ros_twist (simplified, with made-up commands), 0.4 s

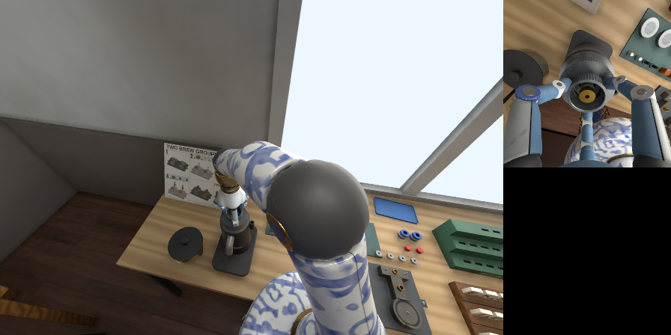R 344 313 258, 0 0 -100, -8 -100 0, 53, tips 0 -34 146, 30 17 146, -30 18 146. Base. Camera 19 170 845, 68 16 -72, 23 -97 0

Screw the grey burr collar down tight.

twist: {linear: {x: -0.001, y: 0.002, z: 0.000}, angular: {x: 0.00, y: 0.00, z: 0.12}}
gripper: {position: 0.055}
thumb: {thumb_x: 0.000, thumb_y: -0.052, thumb_z: 0.018}
index: {index_x: 0.074, index_y: 0.035, index_z: 0.032}
middle: {middle_x: -0.068, middle_y: 0.042, middle_z: 0.031}
cmd_vel: {linear: {x: 0.000, y: 0.000}, angular: {z: 0.000}}
